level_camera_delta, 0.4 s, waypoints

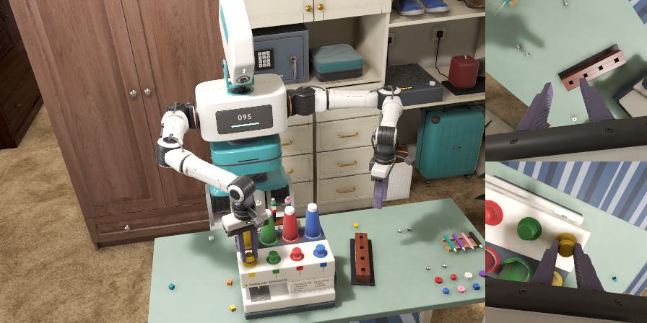R -72 1039 1085, 0 100 0, -94 0 -35, 28. L 391 1038 1314, 0 100 0, -49 0 -87, 50. Base. Camera 1270, -5 54 84, 100 9 0

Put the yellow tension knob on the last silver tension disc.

R500504500500509500490 L500500500500500500500
